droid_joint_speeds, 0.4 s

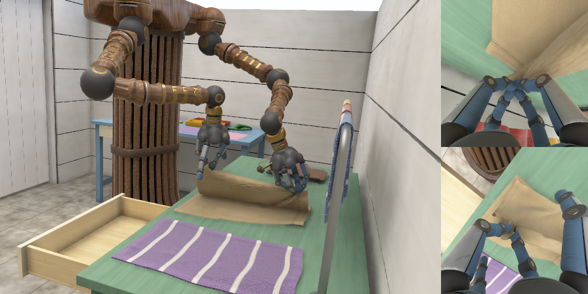R joints 56 65 -108 123 64 -83 53, 499 -142 960, -5 12 -99, 95 31 -1, 1, tips 0 -23 178, 115 0 177, 0 -2 178, -116 0 177. L joints 9 71 -104 70 49 -80 89, 798 19 909, 34 30 -89, -88 -23 -41, 4, tips 0 14 175, 8 2 172, 0 -9 173, -11 0 174. Torso joints 492. Base. Camera 1386 -1158 1343, -63 75 -22, 75 65 7

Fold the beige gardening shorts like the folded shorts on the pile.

[0.15, -0.01, -0.07, -0.15, 0.05, 0.16, -0.27, 1.00, 0.000, 0.000, 0.000, 0.000, 0.000, 0.000, 0.000, 0.000, 0.000, 0.000, 0.000, 0.000, -0.18, -0.05, 0.03, -0.27, 0.03, 0.03, -0.08, 1.00, 0.000, 0.000, 0.000, 0.000, 0.000, 0.000, 0.000, 0.000, 0.000, 0.000, 0.000, 0.000, 0.000, 0.000, 0.000, 0.000]
